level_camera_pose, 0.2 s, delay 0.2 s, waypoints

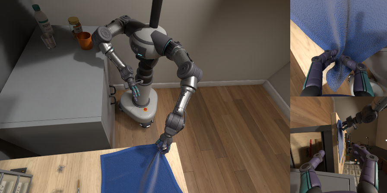R 20 626 418, 38 17 -91, 6 -98 -16, 52, tips 0 -33 96, 8 31 97, -8 31 97. L 141 660 157, -19 87 -46, -86 8 50, 1, tips 0 5 93, 8 -7 95, -8 -7 95. Camera 1480, 9 82 56, 99 -10 0
R505657355538517409506402484052t500500500i500500500m500500500 L535665289481587454414508550001t500500500i500500500m500500500

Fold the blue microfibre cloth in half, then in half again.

R505656355538517409506402484052 L532662301491592462405504531000t500483489i500515492m500513494
